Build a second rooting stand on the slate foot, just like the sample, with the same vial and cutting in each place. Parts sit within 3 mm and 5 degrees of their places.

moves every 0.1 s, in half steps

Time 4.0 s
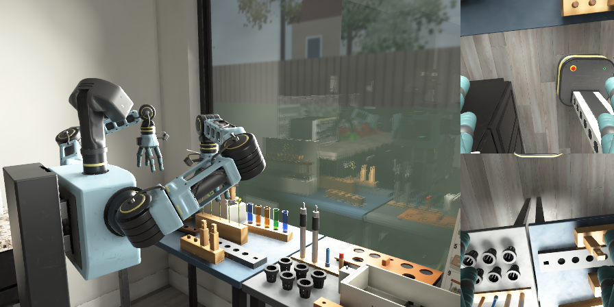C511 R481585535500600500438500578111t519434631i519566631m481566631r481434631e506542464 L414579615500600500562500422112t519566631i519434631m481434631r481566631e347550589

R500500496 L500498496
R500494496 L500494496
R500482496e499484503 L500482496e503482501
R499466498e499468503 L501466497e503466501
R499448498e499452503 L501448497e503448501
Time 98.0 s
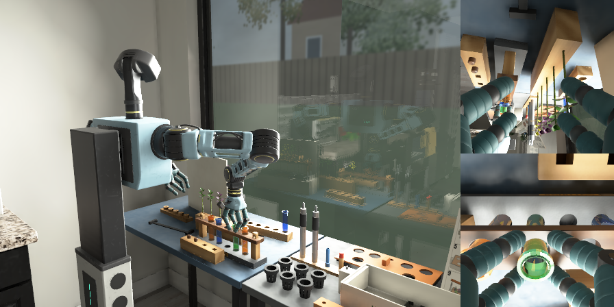C511 R502638594500600503429498570017t519483631i519516631m481516631r481483631e525547530 L438619667557574465552500585039t519528631i519472631m481473631r481527631e336550680

R499468498t500494500i500503500r500497500
R507444503502502499500t500497500
R518424510502504499500t500501500m500501500
R542428528503506498500
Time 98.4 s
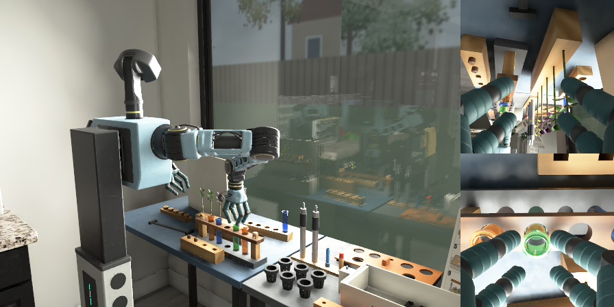C511 R503630595501600504429498571024t519479631i519519631m481520631r481481631e524545527 L438619667557574465552500585039t519528631i519472631m481473631r481527631e336550680

R572448549502506496500t500502500e502476518
R597474567502506496500e505482549
R613492578501508494500
R619500583502508496500
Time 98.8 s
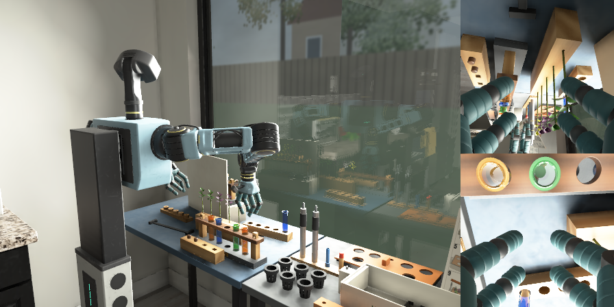C511 R516625604502600504432498573022t519480631i519519631m481520631r481481631e525542532 L438619667557574465552500585039t519528631i519472631m481473631r481527631e336550680

R621504582501508494500
R619506583503508493500
R619506583
R618506582506508494500e491524594
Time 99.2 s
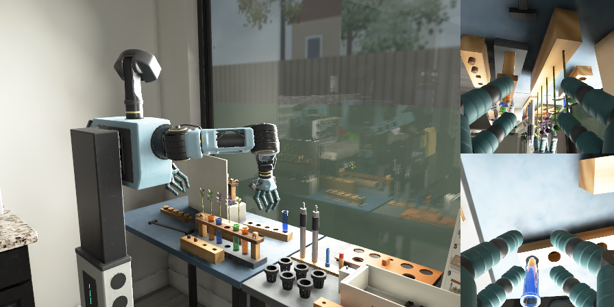C511 R538627619504600504435500576022t519480631i519519631m481520631r481481631e525544544 L438619667557574465552500585039t519528631i519472631m481473631r481527631e336550680

R618506582504508495500e482524602
R608510574505508492500
R587516559
R558518539503504493500
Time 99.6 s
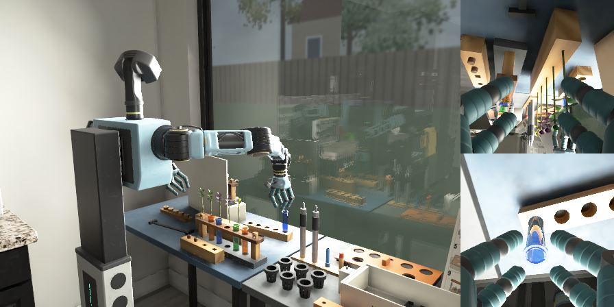C511 R554628631507600506438500578022t519480631i519519631m481520631r481481631e522548559 L438619667557574465552500585039t519528631i519472631m481473631r481527631e336550679

R532512520
hold
R504502500
hold
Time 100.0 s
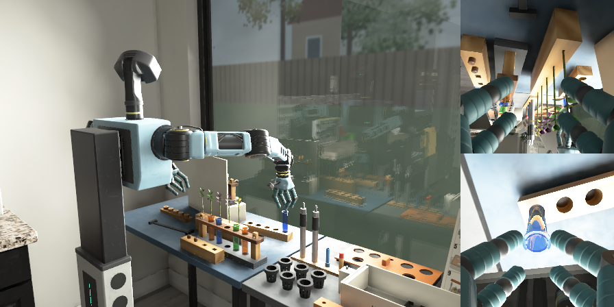C511 R557629633508599506439500579022t519480631i519519631m481520631r481481631e521550564 L438619667557574465552500585039t519528631i519472631m481473631r481527631e336550679

hold
R499512498
R499526498
R500542496
